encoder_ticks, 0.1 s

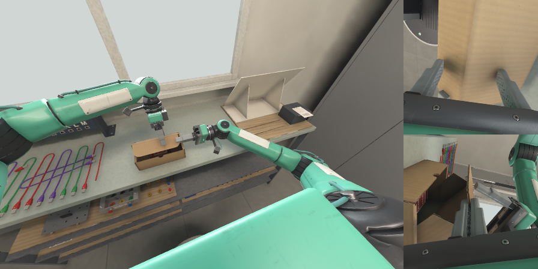R joints 34 44 -44 108 135 -45 -10, 528 -68 931, 2 100 0, -39 1 92, 2. L joints 94 15 -94 82 112 -94 -24, 562 -6 935, -32 -2 -95, 95 -2 -32, 77. Torso joints 562. Base. Head -20 45. Camera 132 -29 1355, 66 -24 -71, -34 -94 0
2430,2552,1542,3272,3582,1535,1937,2,3118,2214,979,2979,3320,981,1776,77,562,0,0,2048,1821,2560

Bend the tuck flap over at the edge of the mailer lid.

2396,2522,1591,3262,3525,1513,1755,3,3124,2214,970,3000,3296,991,1791,76,562,0,0,2048,1821,2560
